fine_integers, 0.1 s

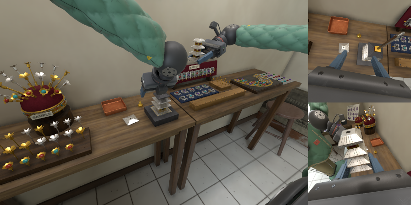R 614 -469 1066, -1 91 -42, 100 1 0, 53. L 568 -236 973, 61 -2 -79, -8 -100 -3, 74. Camera 139 -44 1237, 76 -35 -55, -42 -91 0
61398,-46892,106637,-15095,-15294,-9686,5320,56839,-23622,97261,-29656,1344,-10080,7359

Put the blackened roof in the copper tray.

61429,-46878,106619,-15104,-15298,-9699,4339,57034,-28401,97195,-29125,276,-11711,7359
